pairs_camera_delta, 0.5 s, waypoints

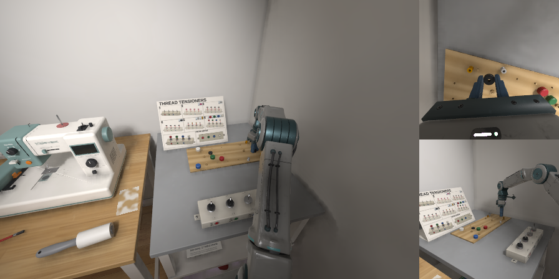R 255 57 905, -1 81 58, -84 31 -45, 25. Base. Camera 633, 0 -82 -57

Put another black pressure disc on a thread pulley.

position x=-54 y=+45 z=-178 rotation rx=-0.3 ry=+0.3 rz=-0.4 grip=-25 | base forward=+0 left=+0 turn_left=+0.0
